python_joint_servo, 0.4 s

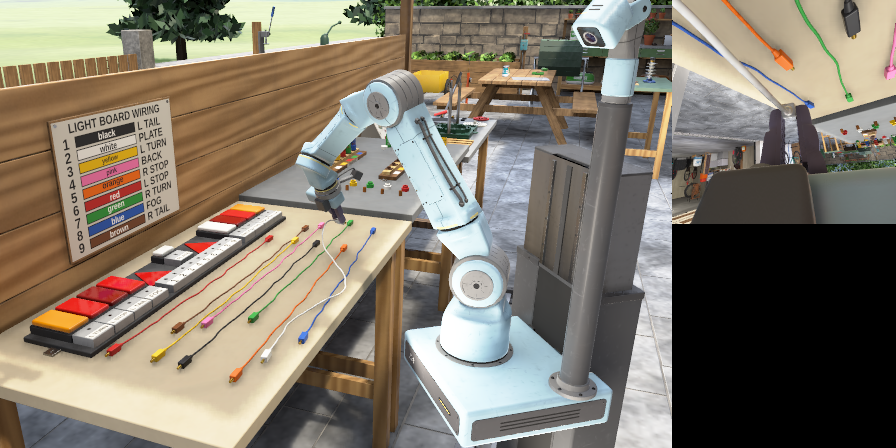R joints 33 25 -28 108 -36 60 -92, 256 -419 941, -39 -24 -89, 51 -86 1, 12. Torso joints 427. Base. Camera 631 1047 1460, -23 -91 -33, -97 24 0
arm.servo_j([0.577, 0.437, -0.482, 1.894, -0.633, 1.039, -1.605])
arm.gripper.move(0.012)
torso.move(0.427)
base.move(0.000, 0.000, 0.000)

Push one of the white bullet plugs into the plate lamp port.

arm.servo_j([0.630, 0.519, -0.373, 1.584, -0.351, 1.324, -1.588])
arm.gripper.move(0.000)
